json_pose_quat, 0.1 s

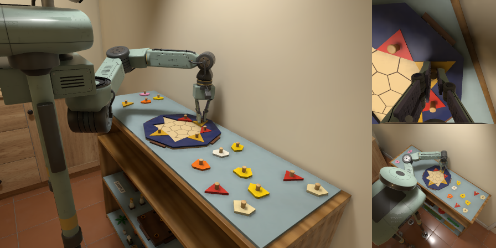R 691 40 44, 0 0 -100, 91 -42 0, 11. Base. Camera 71 -745 457, 52 75 -41, 84 -55 5
{"arm": {"position": [0.691, 0.040, 0.044], "rotation": [0.000, -0.841, -0.541, 0.001], "gripper": 0.011}, "base": [0.000, 0.000, 0.000]}

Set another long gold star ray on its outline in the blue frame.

{"arm": {"position": [0.691, 0.040, 0.043], "rotation": [0.000, -0.839, -0.544, 0.001], "gripper": 0.022}}
